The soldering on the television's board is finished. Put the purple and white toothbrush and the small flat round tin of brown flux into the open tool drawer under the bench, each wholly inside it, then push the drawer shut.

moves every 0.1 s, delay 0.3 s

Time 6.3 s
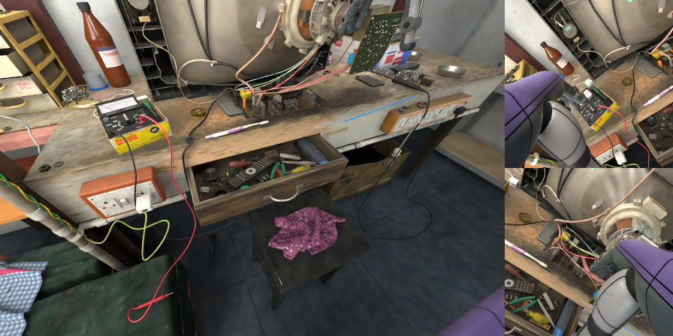C546 R545515336500600500463500593096t515488623i521606624m504606625r487607622e606515289 L462495301500600500537500407096t515512623i521394624m504394625r487393622e413487250

hold
R496502500t500506501i500494501m500494500r500494500
R490505500t500511501i500489501m500488500r500488500
R482509500t500511501i500488501m500488500r500488500
R475513500t500512500i500488500m500488500r500488500
R468518501t500512500i500489500m500488500r500488500
R463522503t500512500i500489500m500488500r500488500
R460524505t500512500i500489500m500488500r500488500
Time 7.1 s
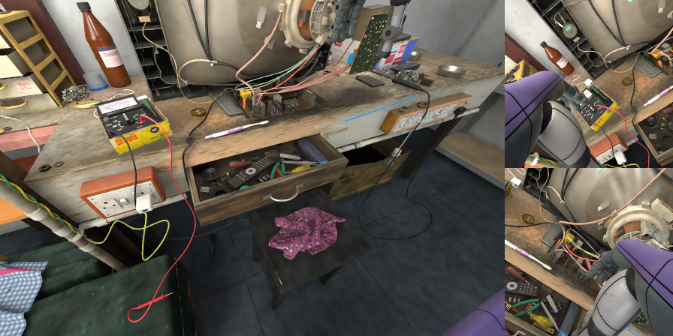C546 R539518336500600500463500593080t515499624i521594626m504594625r488595622e604515291 L462495301500600500537500407096t515512623i521394624m504394625r487393622e413487250

R460526507t500511500i500489500m500488500r500488500
R460528509t500510500i500488500m500488500r500488500e477500517
R462528511t500509500i500494500m500495500r500495500
R465527513t500502500i500495500m500495500r500496500
R465530515t500503500
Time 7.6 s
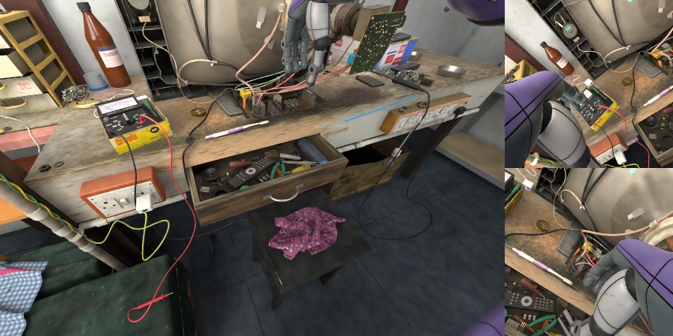C546 R518531339500600500463500593043t515517624i521576626m504576625r488576622e595516300 L462495301500600500537500407096t515512623i521394624m504394625r487393622e413487250

R467530517i500497500m500498500
R469531518t501510498i500494499m500497499
R473529519t500502500i500499500m500499500
R477525518i500501500m500501500
R482521515501499500500i500503500m500501500
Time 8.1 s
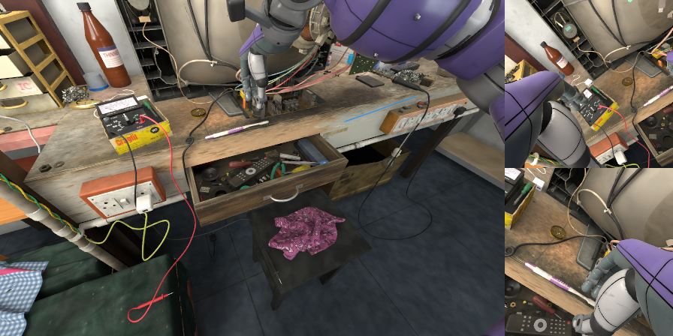C546 R497549348500600499463501593028t515525624i521567625m504569625r488570622e578521311 L462495301500600500537500407096t515512623i521394624m504394625r487393622e413487251

R486518513e489504504
R490512510
R493507507
R496505503
R499502501
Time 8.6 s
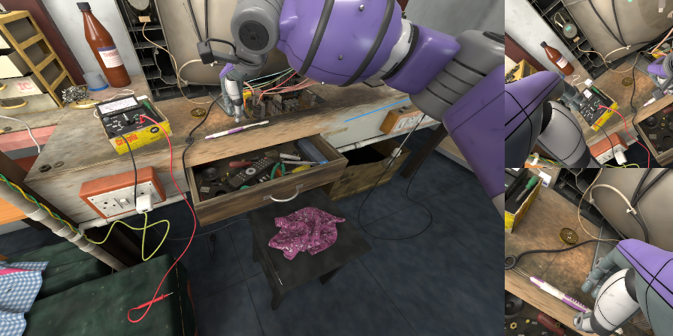C546 R489559355501600500462500592028t515525624i521568625m504569625r488570622e571525314 L462495301500600500537500407096t515512623i521394624m504394625r487393622e413487250

hold
hold
R499506502
R498512505
R497518506
R497521506500501500500
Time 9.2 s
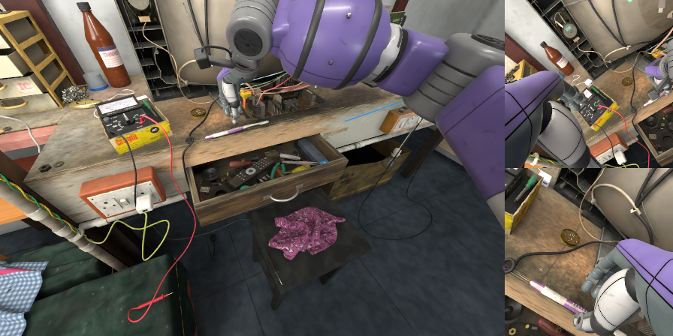C546 R487561357500600500462500592028t515525624i521569625m504569625r488570622e569525314 L462495301500600500537500407096t515512623i521394624m504394625r487393622e413487250

R498521504
R499516502
R499512501
R499507500
R500504500
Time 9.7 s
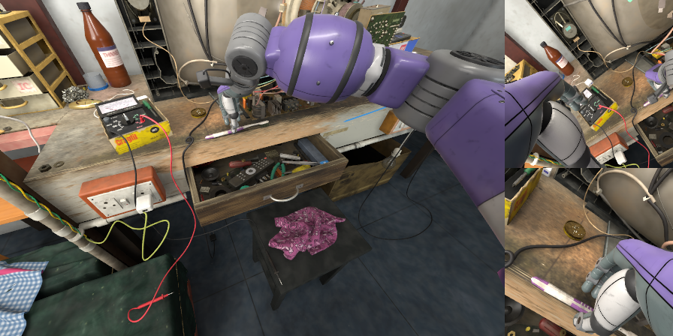C546 R486571359500600500463500593028t515525624i521569625m504569625r488570622e567531315 L462495301500600500537500407096t515512623i521394624m504394625r487393622e413487250

hold
hold
R500501499t500506500i500497501m500496501r500495500
R500499499
Ri500496500m500495500r500495500
Rt500505500i500493500m500494500r500495500
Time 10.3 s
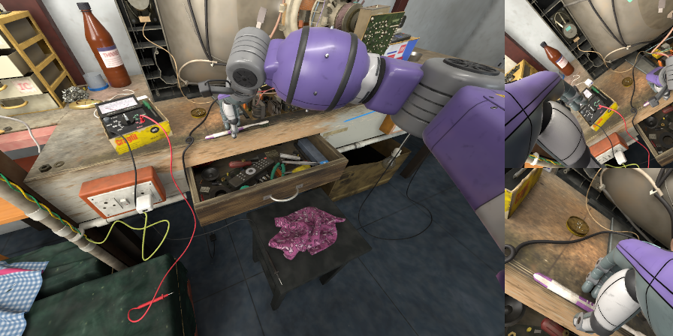C546 R485573360500600501463499593028t515525624i521568625m504569625r488570622e567532315 L462495301500600500537500407096t515512623i521394624m504394625r487393622e413487251

Rt500504500i500493500m500494500r500495500
Rt500504500i500494500m500494500r500494500
Rt500505500i500493500m500494500r500494500
Rt499500500i500493500m500498500r500494500
Rt500503499i500497499m500498499r500493500
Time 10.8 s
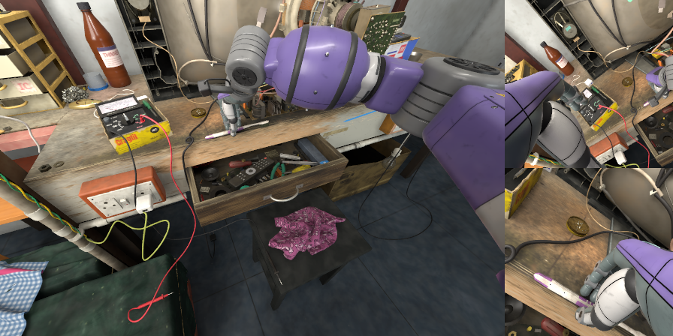C546 R485573360500600500463500593013t515533625i521562626m504561626r488562622e567531315 L462495301500600500537500407096t515512623i521394624m504394625r487393622e413487250

Rt500508497i500497498m500498498r500498499
Rt501514495i500496497m500497498r500498499
R500500500t501515495i500494497r500498499
R501496500t501513496r500499500
R502490498t500511497i499492498m500497499
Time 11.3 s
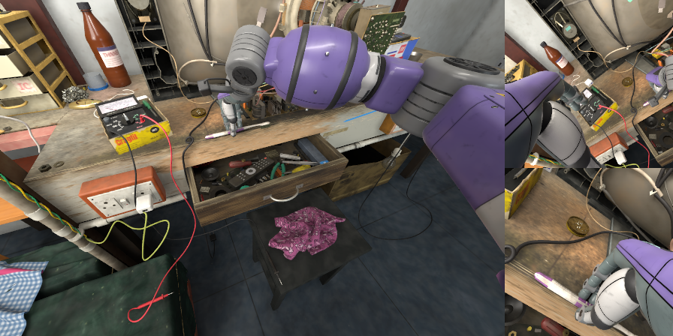C546 R485573360500600500463500593009t515533625i521557626m504557625r487555622e567531315 L462495301500600500537500407096t515512623i521394624m504394625r487393622e413487250

R506484495500499500500r501498499
R512482491500498500500i499492497e514489496
R524489484500497500500
R531500478500496500500
R531515479499496500500
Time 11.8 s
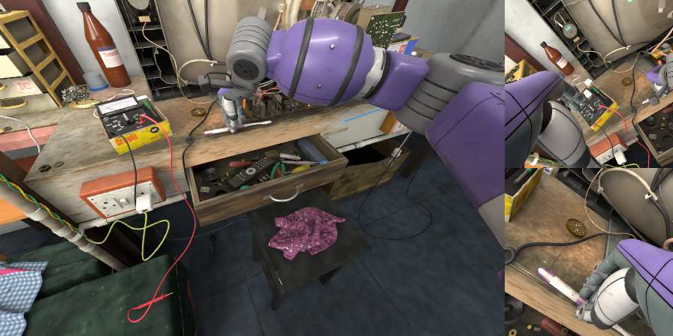C546 R487568358500600500462500592008t516535624i521558626m504557625r487555622e570528314 L462495301500600500537500407096t515512623i521394624m504394625r487393622e413487250

R524529484499497500500
R513537491
R504536497
R501533499e501510499
R500526500t499512496i500493498r500499500
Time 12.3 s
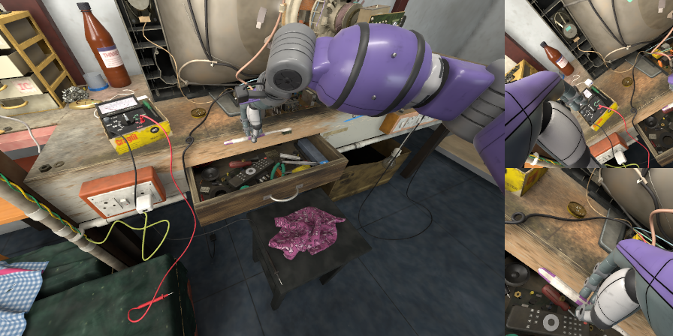C546 R500573349500600500456500590008t516534624i521558625m504557625r488555622e585532308 L462495301500600500537500407096t515512623i521394624m504394625r487393622e413487251

R500519500
R500514500
R500507500
hold
R500500500
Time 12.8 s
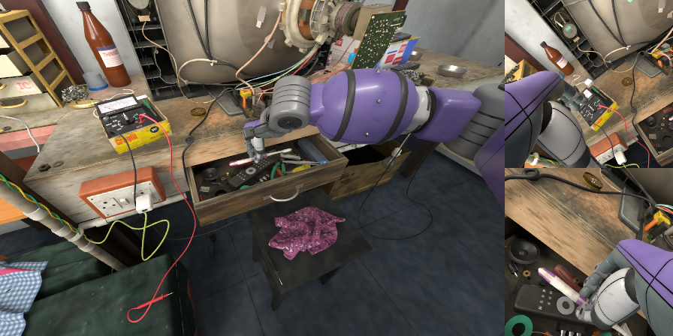C546 R502589348500600500456500590008t516535624i521558626m504557625r488555622e586538307 L462495301500600500537500407096t515512623i521394624m504394625r487393622e413486250

Rr500497499
R500501500
R500504500500498500500
R500507500500495500500
R500511500500493500500
R500514500500493500500
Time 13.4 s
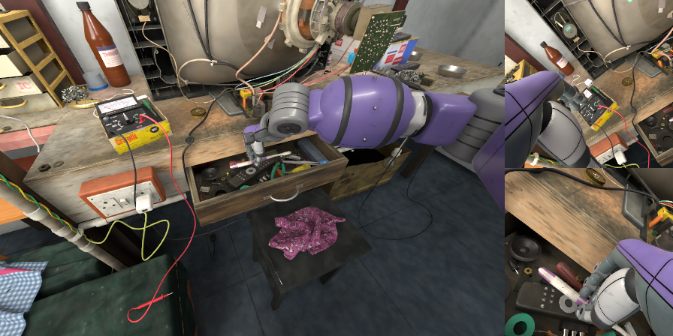C546 R502590348500600500456500590008t516535624i521558626m504557625r487555622e586538307 L462495301500600500537500407096t515512623i521394624m504394625r487393622e413487250

R500516500500495500500
R500514500
R500511499
R500507500
R500503500
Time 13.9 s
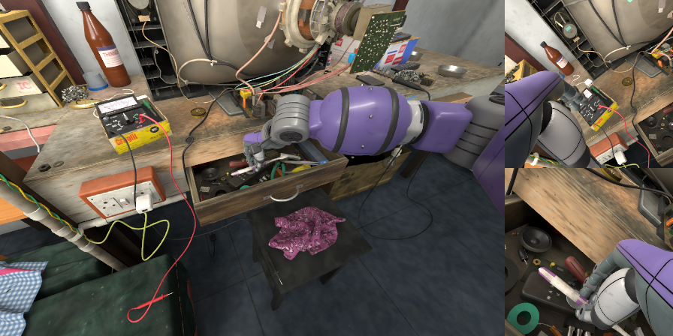C546 R502598348500600500447500585008t516535624i521558626m504557625r487554622e587541306 L462495301500600500537500407096t515512623i521394624m504394625r487393622e413487250

hold
hold
Rt498511496
Rt499508498i500494498
R500501500t500503499i500498499m500499499r500499500
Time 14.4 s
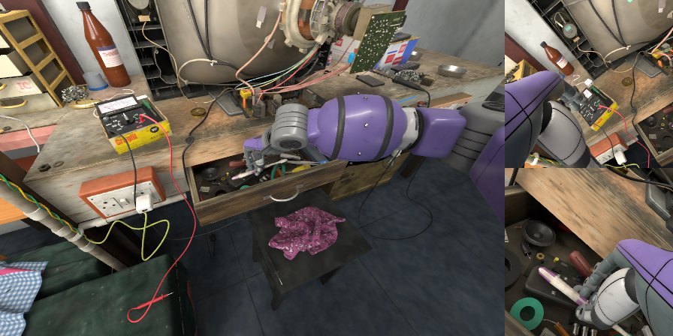C546 R502600348500600500447500585008t516535624i521558626m504557625r487554622e587542306 L462495301500600500537500407096t515512623i521394624m504394625r487393622e413487250

Rt500499500i500501500m500501500r500501500
R500501500i500502500m500502500r500502500
Rt500499500i500502500m500502500r500503500
R499497500t500498500i500503500m500503500r500503500
R499491500t500495500i500506500m500507500r500507500
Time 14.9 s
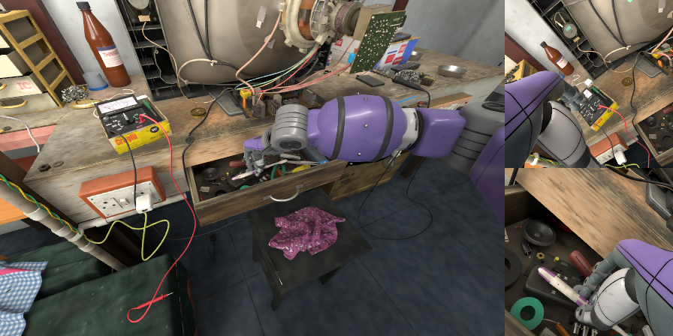C546 R502600348500600500447500585010t516533625i521559626m504557625r487555622e587542306 L462495301500600500537500407096t515512623i521394624m504394625r487393622e413487250

R498482499t500494500i500507500m500508500r500511499e501490501
R498474498r500509499e500485502
R497464498
R496457498
R495451498t499500500
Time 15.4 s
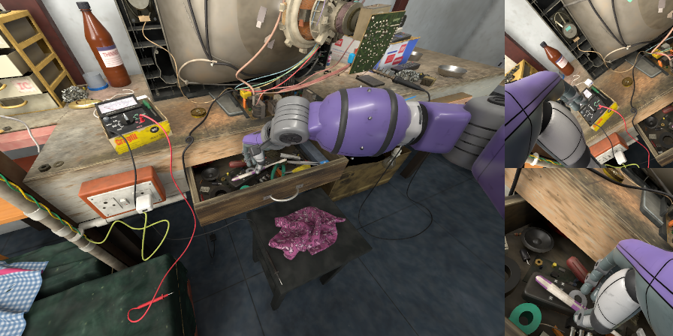C546 R501593347500600500447500585024t516527625i521567626m504566625r487566621e587539306 L462495301500600500537500407096t515512623i521394624m504394625r487393622e413487250

R493450499
R487452505500501500500e483479509
R479458512500503500500e475480512
R470470521500505500500e463485515
R463483528500506500500e454490516
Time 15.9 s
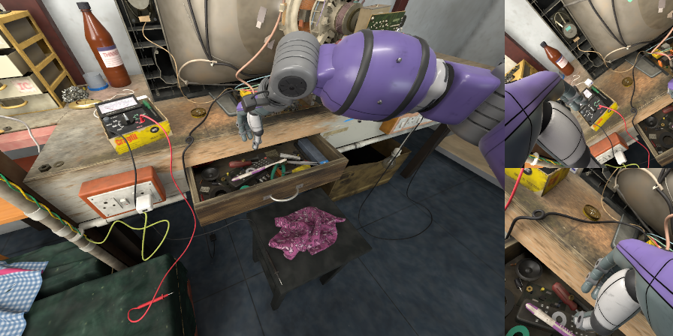C546 R497568347500600500447500585026t515526625i521568626m504567625r487568621e583529309 L462495301500600500537500407096t515512623i521394624m504394625r487393622e413487251

R460495533500507500500e450493514
R460501534500508500500
R460502534501508500500
R462503533502507500500
R466503530502506500500
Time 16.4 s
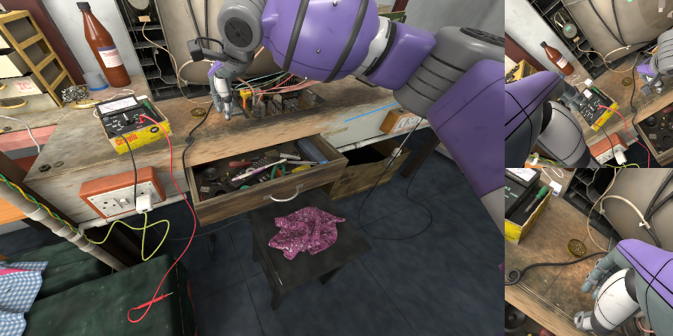C546 R478559362500600499458501591026t515526625i521568626m504567625r487568621e559523316 L462495301500600500537500407096t515512623i521394624m504394625r487393622e413487250

R470502527501506500500
R476502522501505501500
R480502517502503501500
R486502513502502500500
R491501509501502500500
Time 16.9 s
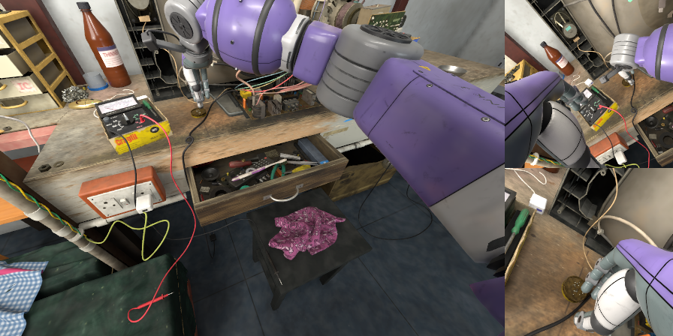C546 R460560377500600499468501595026t515526625i521568626m504567625r487568621e532523315 L462495301500600500537500407096t515512623i521394624m504394625r487393622e413487250

hold
R499501502
hold
hold
R501505504t500498500i500502500m500503500r500502500
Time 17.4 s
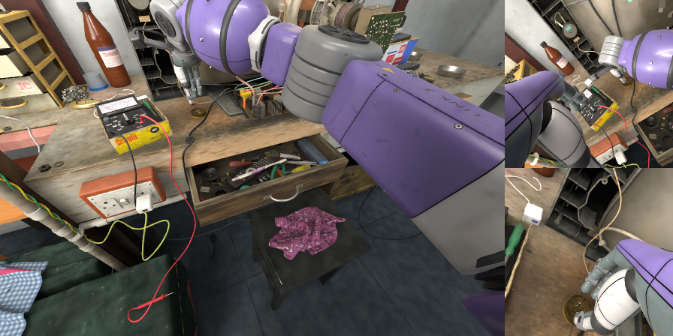C546 R456561381500600499471500596026t515526625i521568626m504567625r487568621e523523313 L462495301500600500537500407096t515512623i521394624m504394625r487393622e413487250

R502510508t500492500i500507500m500508500r500508500
R502517510t500487500i500513500m500513500r500512500
R502520509t500486500i500514500m500514500r500513500
R502520507r500509500
R501516504
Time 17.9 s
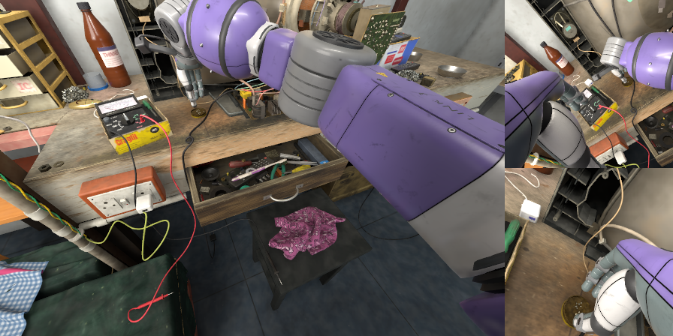C546 R456564384500600500471500596035t515522625i521572626m504572625r487573621e521524312 L462495301500600500537500407096t515512623i521394624m504394625r487393622e413487250

R500512501
R500507500
hold
hold
hold
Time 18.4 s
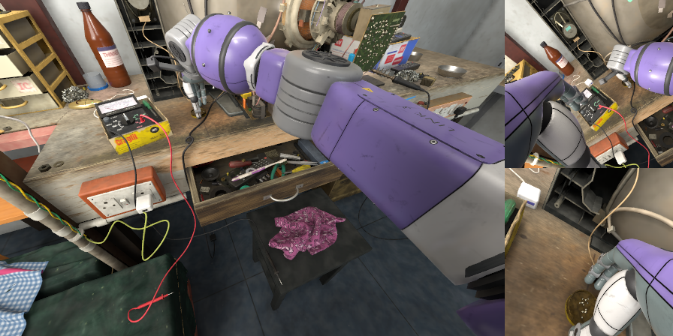C546 R457573386500600500471500596058t515510625i521584626m504584625r487584621e520529312 L462495301500600500537500407096t515512623i521394624m504394625r487393622e413487250

Rt500506500i500496500m500495500r500495500
hold
Ri500495500m500495500r500495500
Rt500504500i500495500m500495500r500495500
Rt500504500i500495500m500495500r500495500
Ri500494500m500495500r500495500
Rt500504500i500494500m500495500r500495500
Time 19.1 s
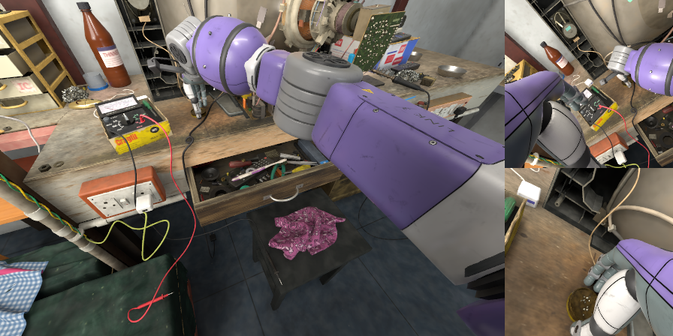C546 R457573386500600500471500596049t515515625i521580626m504579625r487579621e520529312 L462495301500600500537500407096t515512623i521394624m504394625r487393622e413487250

Rt500499500i500499500m500495500r500495500
Rt501503499i500498499m500500499r500495500
R500501500t501509499i500496499m500500499
Rt501511498i500495499
Rt500511498i499494499m501498500
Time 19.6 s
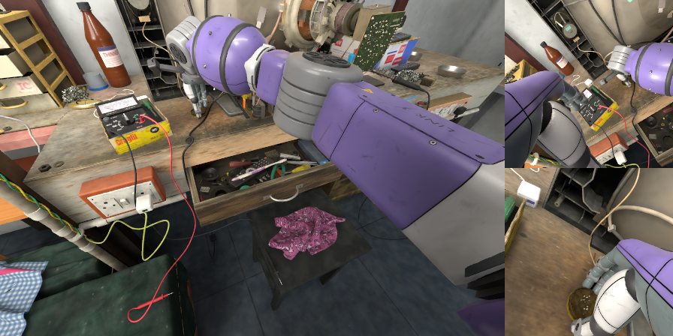C546 R457573386500600500471500596042t515516625i521574626m504573626r487571621e520529312 L462495301500600500537500407096t515512623i521394624m504394625r487393622e413487250

R500498500i499493499m501497500
R500493500t501511499i499492499
R501485498m500496499
R501478495e507486502
R504476487t501511498
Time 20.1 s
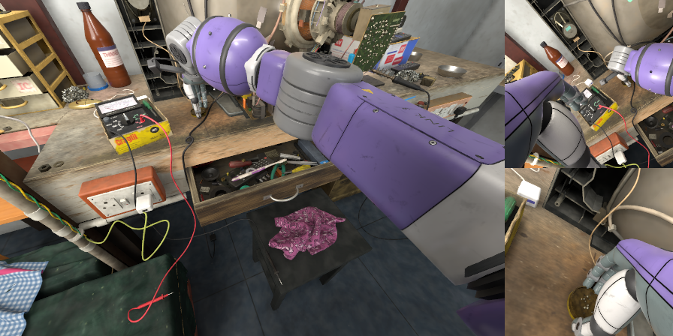C546 R457573386500600500471500596040t515519624i521575625m504574625r487568621e520529312 L462495301500600500537500407096t515512623i521394624m504394625r487393622e413487250

R509478474500499500500
R514485463500498500500
R515494457499497500500
R515500455e538499504
R516502453499498500500e535498502
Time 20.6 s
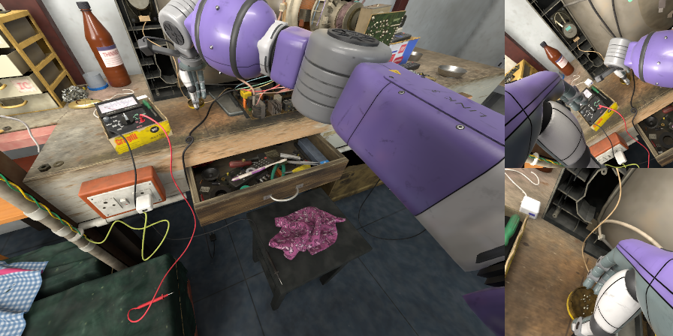C546 R460561378500600501470499595040t515519624i521574626m504574625r487568621e534523316 L462495301500600500537500407096t515512623i521394624m504394625r487393622e413487250

R515502454499497500500
R515502452
R515507455499498499500
R514514458499498499500e518505499
R512526465499498499500e515509499
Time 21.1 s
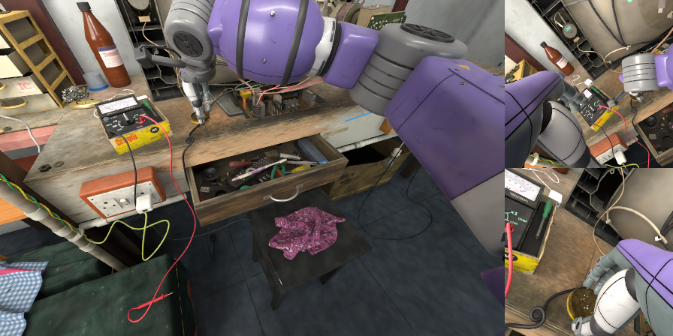C546 R468561353499600501465499594040t515519624i521574626m504574625r487568621e552524317 L462495301500600500537500407096t515512623i521394624m504394625r487393622e413487251

R507536478e509516499
R503543488e505521500
R501542496e502521500
R500537500499500500500e501520499
R500528501e501514499
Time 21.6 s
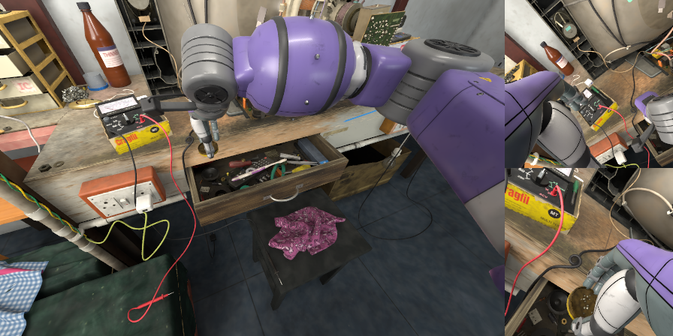C546 R474572336500600501463499593040t515519624i521574626m504574625r487568621e559528316 L462495301500600500537500407096t515512623i521394624m504394625r487393622e413487251

R500523500
R500517500
R500510500
hold
hold
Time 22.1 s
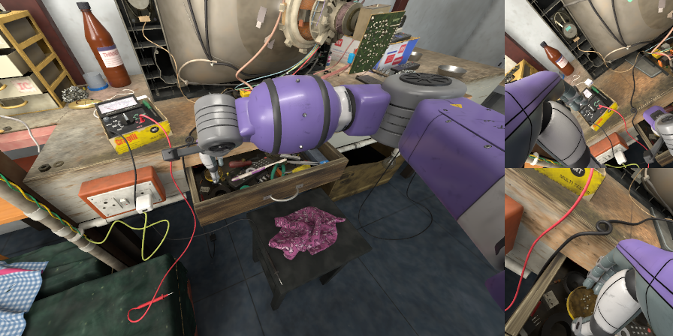C546 R474590335500600500463500593040t515519624i521574626m504574625r487568621e559537316 L462495301500600500537500407096t515512623i521394624m504394625r487393622e413487251

hold
R499506500
R499512499
R499517498
R499518499
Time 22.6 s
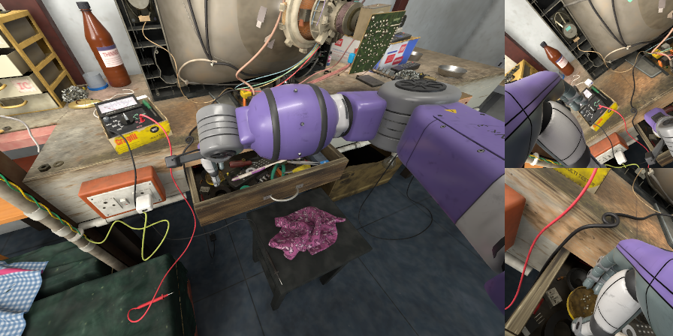C546 R474592335500600500463500593040t515519624i521574626m504574625r487568621e559539316 L462495301500600500537500407096t515512623i521394624m504394625r487393622e413487250

R500516500
R500513500
R500510499e500502499
R500507499
hold
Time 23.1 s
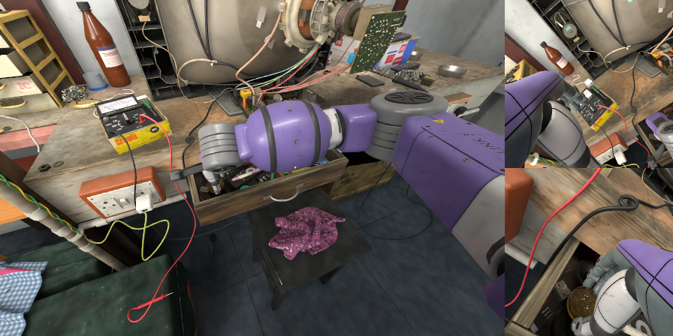C546 R474601334500600500463500593040t515519624i521574626m504574625r487568621e558544315 L462495301500600500537500407096t515512623i521394624m504394625r487393622e413487250

R500501500
hold
hold
R500500500t500506499i500496499m500498499
R500501500t500499500i500499500m500499500
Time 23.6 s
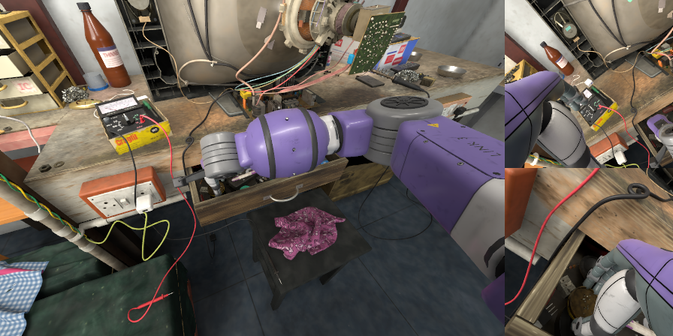C546 R473604334500600500463500593040t515519624i521574626m504574625r487568621e558545315 L462495301500600500537500407096t515512623i521394624m504394625r487393622e413487251

Ri500501500m500501500r500501500
Rt500499500i500502500m500502500r500502500
R500497500t500499500i500503500m500503500r500503500
R500491500t500497500i500503500m500503500r500504500
R501481500500501500500t500496500i500504500m500504500r500509500
R503473499500502500500r500510500
R506466495501503500500e504482502
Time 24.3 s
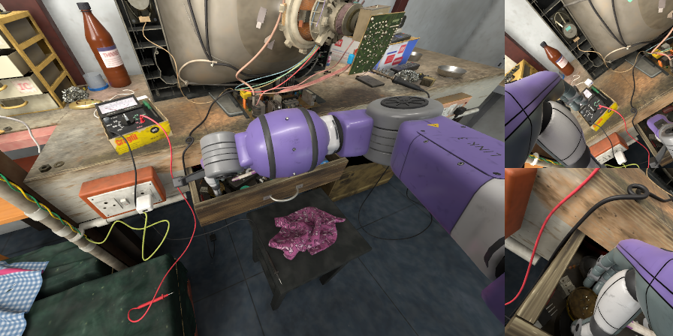C546 R473603334500600500463500593046t515516624i521578626m504577625r487571621e558544315 L462495301500600500537500407096t515512623i521394624m504394625r487393622e413487250

R510463488501505500500m500501500e505480502
R517475474501509500500e507489501
R524491461502512500500e507499500
R529500454502513500500e503504499
R528506455502512500500e498508499
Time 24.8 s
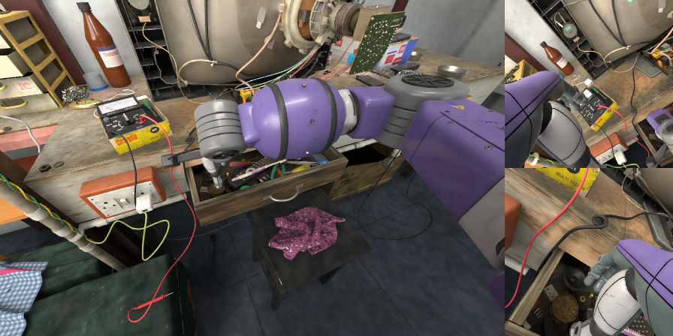C546 R478586328499600502471498596052t514513624i521581626m504580625r487581621e561536316 L462495301500600500537500407096t515512623i521394624m504394625r487393622e413487250

R527518460504511500500e493510500
R523530471506510500500e488506501
R517537485507507500500e487506501
R510537496507503500500e491513499
R506533501506501500500e495518498
